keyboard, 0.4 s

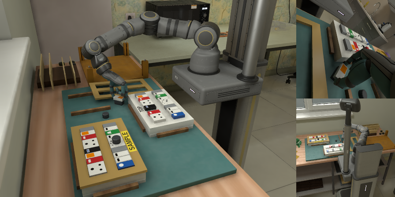R -121 469 918, 0 100 0, 90 0 -43, 26, tips 13 12 105, 13 65 105, 6 37 62. Base. Camera 1321, 0 46 89, 100 0 0

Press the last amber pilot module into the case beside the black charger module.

> r18 x17 thumb 1 9 -2 index 1 -10 -2 middle 0 1 -4
